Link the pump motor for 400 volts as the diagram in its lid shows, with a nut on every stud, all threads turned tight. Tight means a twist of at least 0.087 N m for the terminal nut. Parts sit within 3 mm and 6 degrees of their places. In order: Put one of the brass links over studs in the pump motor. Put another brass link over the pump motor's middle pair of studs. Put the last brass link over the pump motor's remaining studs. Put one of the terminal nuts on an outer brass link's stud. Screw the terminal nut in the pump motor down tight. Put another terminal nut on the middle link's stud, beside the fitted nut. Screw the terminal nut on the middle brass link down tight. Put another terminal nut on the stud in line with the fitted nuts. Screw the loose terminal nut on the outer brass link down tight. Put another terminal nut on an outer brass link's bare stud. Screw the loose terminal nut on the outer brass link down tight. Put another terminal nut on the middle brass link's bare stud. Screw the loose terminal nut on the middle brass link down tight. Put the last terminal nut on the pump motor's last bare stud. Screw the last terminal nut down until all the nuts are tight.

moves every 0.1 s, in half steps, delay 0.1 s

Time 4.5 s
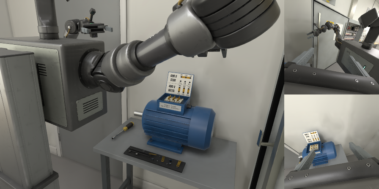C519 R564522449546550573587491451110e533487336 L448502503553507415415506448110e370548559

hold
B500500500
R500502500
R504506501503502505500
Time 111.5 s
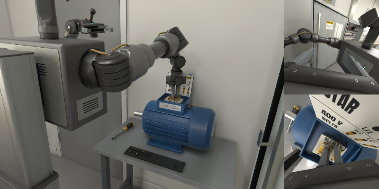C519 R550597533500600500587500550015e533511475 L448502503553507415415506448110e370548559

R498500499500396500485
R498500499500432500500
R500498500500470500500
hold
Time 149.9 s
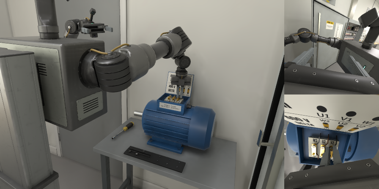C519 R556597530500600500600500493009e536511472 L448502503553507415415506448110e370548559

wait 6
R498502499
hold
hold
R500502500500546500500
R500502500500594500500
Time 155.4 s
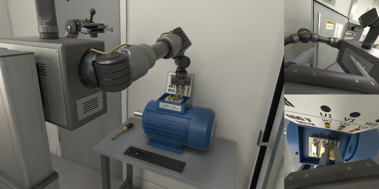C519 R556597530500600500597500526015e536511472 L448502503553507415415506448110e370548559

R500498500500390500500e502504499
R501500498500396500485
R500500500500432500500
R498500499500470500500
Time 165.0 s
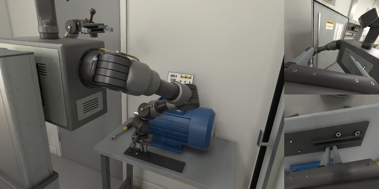C519 R504667494511595530406500535010e547567451 L448502503553507415415506448110e370548559

R501496498500500500497
R501480498500498500497e504482507
R500458500501496498497
R501432498499488498497
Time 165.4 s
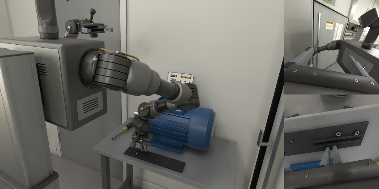C519 R505664494511595531406500534010e548564452 L448502503553507415415506448110e370548559

R503412497497480495497
R507398496496472493497e516418519
R509394496496468491497e514410518
R514392502497466489497e513404514
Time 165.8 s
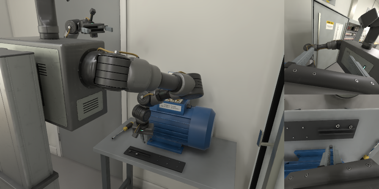C519 R505645493510595531402504519010e552549455 L448502503553507415415506448110e370548559

R519392507495464486497e510406509
R524396512495464486497e512404501
R526398517495464486497
R529398522495464486497
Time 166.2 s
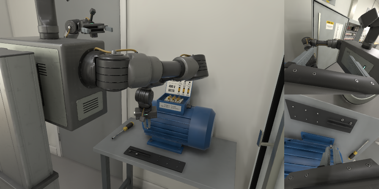C519 R510623495511594531401513493010e555529454 L448502503553507415415506448110e370548559

R531398525495464486497
R534404530495466488497
R534410534494464490497e508430469
R537422539493464494497e508446469
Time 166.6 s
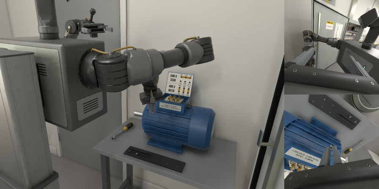C519 R516602500511595531408521467010e557513449 L448502503553507415415506448110e370548559

R542434546494464498497e511460468
R544452553493464502497
R546466560494464507497
R545484564494464513497
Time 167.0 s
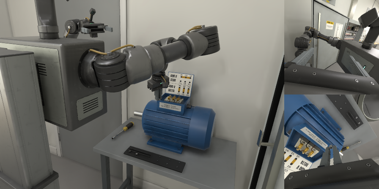C519 R525589510503596528420519443010e558507444 L448502503553507415415506448110e370548559

R545498564494466515497
R545504566495466517497
R541508563495468517497
R532510550498474516497
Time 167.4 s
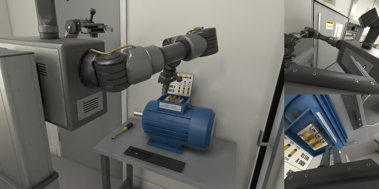C519 R534588524485596522435507424010e555510450 L448502503553507415415506447110e370548559

R523512539498480514497
R515512523499488510497
R507510512500492506497
R501506502499496502497
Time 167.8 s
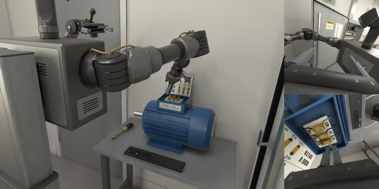C519 R538591531473595518445500416010e551513457 L448502503553507415415506448110e370548559

R500500500500500500497
R500498500501502498497
R500500500501500498497
R500500500500500500497
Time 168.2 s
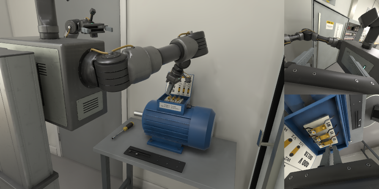C519 R539591531473595518446500416010e551513457 L448502503553507415415506448110e370548559

R500506500500500500497
R500510500500500500497
R500512500500500500497
R500512500500500500497
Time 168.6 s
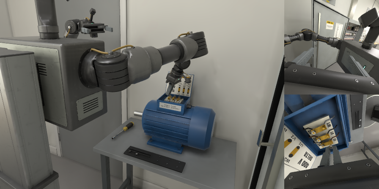C519 R539593531473595518446500416010e551514458 L448502503553507415415506448110e370548559

R500512500500500500497
R500510500500500500497
R500508500500500500497
R500504500500500500497
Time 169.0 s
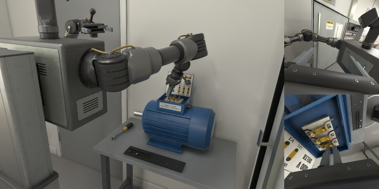C519 R539595531473595518446500416010e551516458 L448502503553507415415506448110e370548559

R500504500500500500497
R500504500500500500497
R500504500500500500497
R500504500500500500497
R500500500500500500497
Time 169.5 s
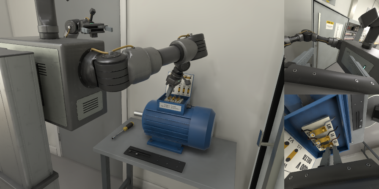C519 R539595531473595518446500416010e551516458 L447502503553507415415506448110e370548559

R500500500500500500497
R500500500500500500497
hold
R500500500500500500505
hold
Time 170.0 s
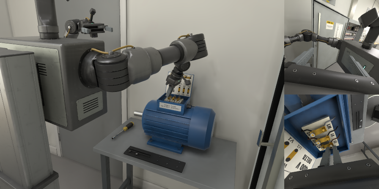C519 R539595531473595518446500416010e551516458 L448502503553507415415506448110e370548559

hold
hold
R500500500
R501502498494500492500
R503506497488500482500
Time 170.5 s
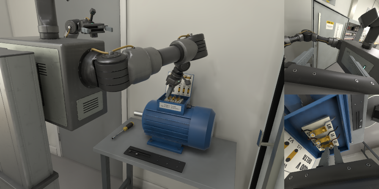C519 R539595531473595517446500416015e550515459 L448502503553507415415506448110e370548559

R503506497484500475500
R503506497484500475500
R505504497484500473500
R507504496484498475500
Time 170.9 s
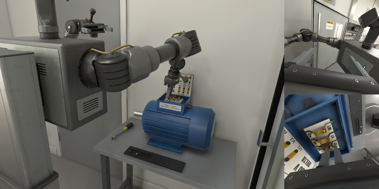C519 R540597531489599507446500416015e542512467 L447502503553507415415506448110e370548559

R505502497489464480500
R501500498496422491500
R500500500501396498500
R501500498500392500500
